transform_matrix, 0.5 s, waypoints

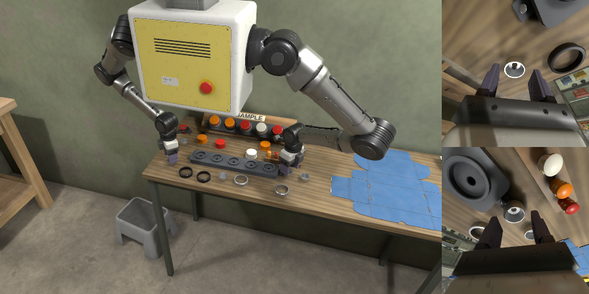R 225 -296 46, 0 0 -100, 87 -50 0, 55. L 141 214 46, 0 0 -100, -71 -71 0, 55. Base. Camera -797 -351 914, 75 26 -61, 32 -95 -1
right matrix: 0.499 0.867 -0.001 0.225 0.867 -0.499 -0.003 -0.296 -0.003 0.001 -1.000 0.046; gripper: 0.055
left matrix: 0.705 -0.709 -0.004 0.141 -0.709 -0.705 0.001 0.214 -0.004 0.002 -1.000 0.046; gripper: 0.055
base: 0.000 0.000 0.000

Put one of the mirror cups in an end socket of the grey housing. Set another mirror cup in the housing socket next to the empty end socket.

right matrix: 0.499 0.867 -0.001 0.224 0.867 -0.499 -0.003 -0.295 -0.003 0.000 -1.000 0.024
left matrix: 0.705 -0.709 -0.004 0.141 -0.709 -0.705 0.002 0.215 -0.004 0.002 -1.000 0.024
